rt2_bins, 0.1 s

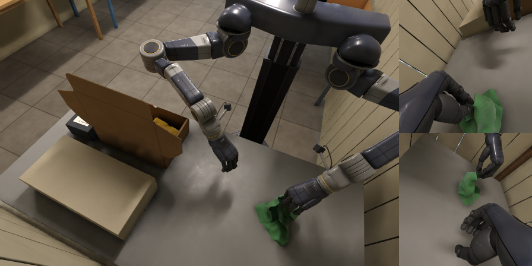R 430 -74 899, 0 0 -100, 34 94 0, 30, tips 15 24 125, 21 69 125, 4 70 126, -13 70 122, -27 72 109. L 494 175 903, 8 -9 -99, -67 74 -12, 0, tips 13 -39 124, 22 -49 125, 5 -50 125, -13 -47 122, -28 -49 110. Base. Camera 858 -24 1642, -55 -21 -81, -40 92 4

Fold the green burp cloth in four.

0 128 128 128 128 128 128 175 128 128 128 128 128 128 128 128 128 128 128 128 128 128 128 120 128 123 125 126 128 255 128 128 128 128 128 128 128 128 128 128 128 128 128 128 128 128 128 128
